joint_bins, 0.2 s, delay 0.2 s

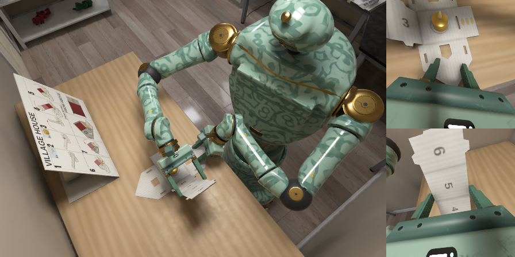R joints 65 43 -60 108 -101 50 -41, 524 -39 127, 24 86 -46, 96 -26 0, 84. L joints 78 3 -95 114 64 -99 103, 385 -126 18, 45 -37 -81, -64 -76 0, 50. Torso joints 273. Base. Camera 735 143 931, -40 -33 -85, -63 78 0

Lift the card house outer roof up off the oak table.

155 95 98 99 109 166 134 168 128 128 128 128 128 128 128 116 128 128 128 128
